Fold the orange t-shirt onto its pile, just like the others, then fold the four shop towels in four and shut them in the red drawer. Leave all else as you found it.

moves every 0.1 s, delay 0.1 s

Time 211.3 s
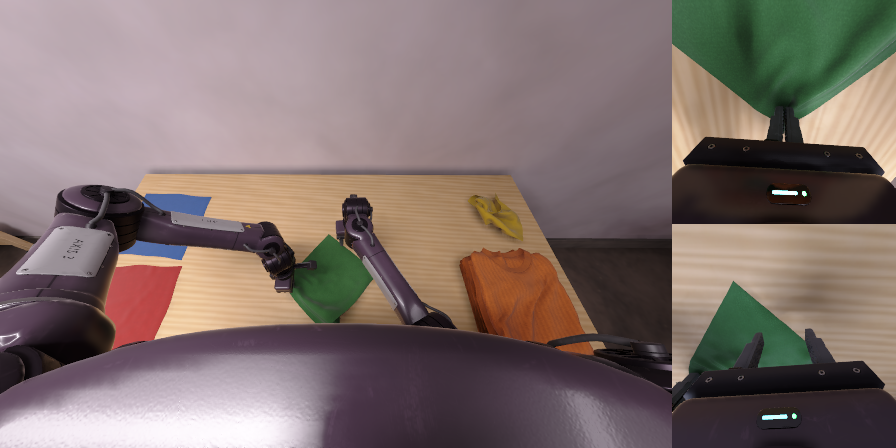C558 R514681339500600503600500507060e545620254 L461694307500600501499501400003e407573295 E500558

L516500494 B505515500
L516500494 B505515500
L516499494 B505515500
L515499495e513502505 B505514500
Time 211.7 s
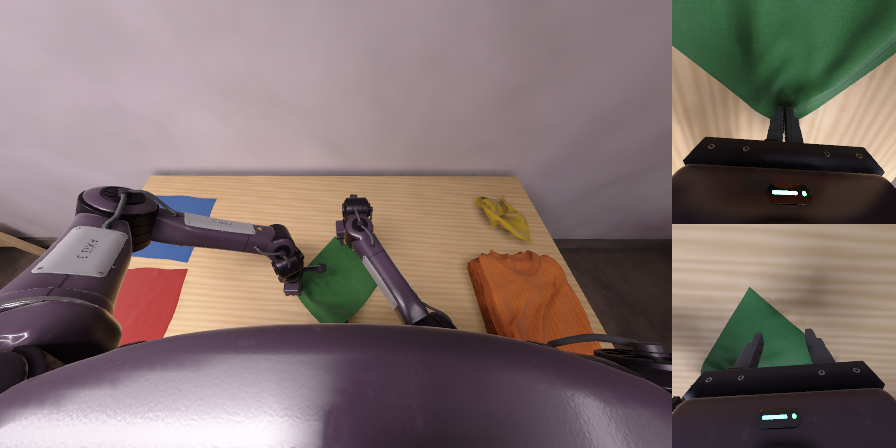C558 R514681339500600503600500507060e546620254 L469694304500600500499500400003e412576296 E500558

L514499495 B504514500
L514499495 B504513500
L513499495 B504512500
L511500496 B504510500
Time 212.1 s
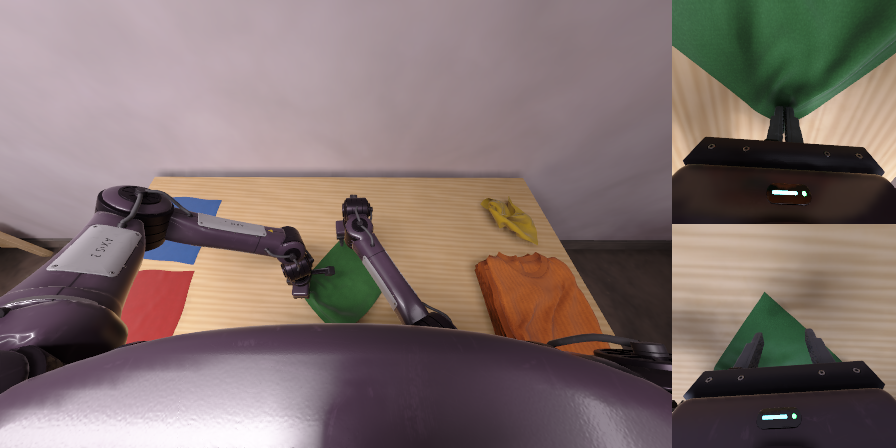C558 R514681339500600503600500507060e546620253 L475694302500600501499501400003e417577298 E500558

L510500496 B503509500
L508499496 B502508500
L507499497 B502507500
L506499497 B502505500
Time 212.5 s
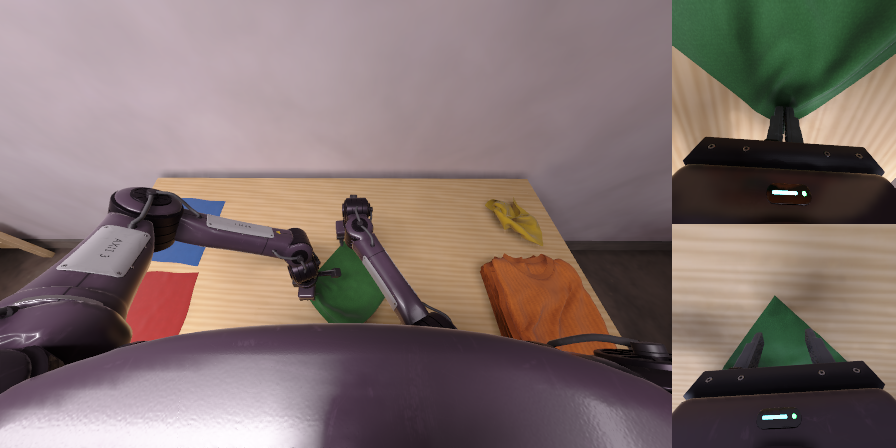C559 R514681339500600503600500507060e546620253 L479694301500600500499500400003e420579298 E500558

B501503500
L502499499
hold
R501499499
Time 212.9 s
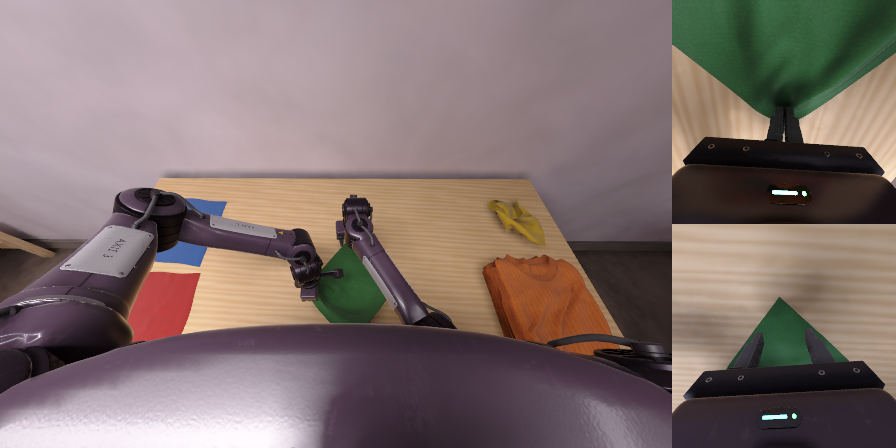C558 R514681339500600503600500507060e546620253 L481694300500600500499500400003e421579298 E500558

hold
hold
hold
hold
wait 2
